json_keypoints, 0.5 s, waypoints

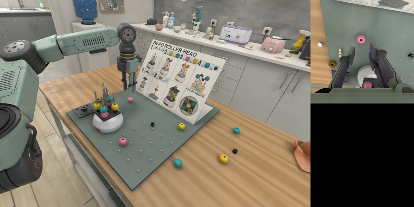R 715 115 100, -1 0 -100, -3 -100 0, 35. Base. Camera 241 -349 470, 69 44 -57, 57 -82 6
{"arm": {"points": [716.7, 115.1, 220.4, 716.4, 142.3, 100.3, 714.5, 87.2, 100.5]}, "base": [0.0, 0.0, 0.000]}

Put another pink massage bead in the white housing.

{"arm": {"points": [730.2, 115.4, 198.3, 733.4, 142.9, 78.4, 725.7, 88.3, 78.3]}, "base": [-0.2, 0.4, 0.000]}
